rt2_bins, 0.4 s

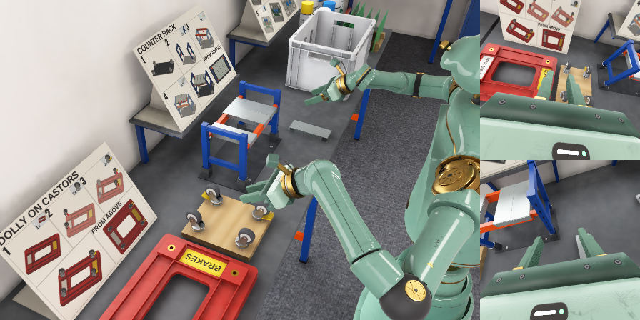R 564 -274 210, 81 -2 -59, -3 -100 0, 69. L 536 376 306, 82 0 -58, -1 -100 -1, 26. Base. Camera 242 1099 1074, 31 -70 -64, -91 -41 1

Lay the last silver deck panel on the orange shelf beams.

0 97 89 81 127 125 126 96 128 128 128 128 128 128 194 128 128 128
